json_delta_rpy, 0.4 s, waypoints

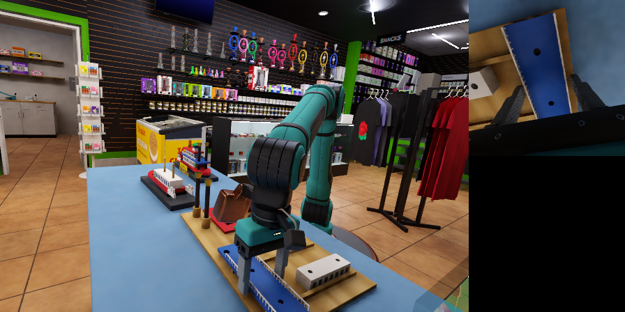R 802 362 31, 0 -1 -100, 99 -11 0, 73. Camera 1092 627 344, -59 -78 -21, -80 59 7

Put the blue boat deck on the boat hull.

{"arm": {"position": {"x": 0.3, "y": 0.1, "z": 11.2}, "grip": 0.44}}
